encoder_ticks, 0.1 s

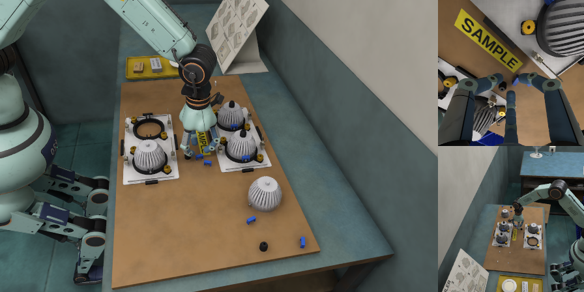R joints 22 32 92 5 47 54, 477 -199 48, -1 0 -100, 18 -98 0, 32, tips 0 -24 147, 21 12 147, -21 12 147. Torso joints 206. Base. Camera 377 -807 637, 19 70 -69, 98 -22 4
2296,2406,3094,2108,2588,2666,32,0,-24,147,21,12,147,-21,12,147,206,0,0,2048

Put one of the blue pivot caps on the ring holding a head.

2296,2411,3094,2109,2583,2665,32,0,-24,147,21,12,146,-21,12,146,206,0,0,2048
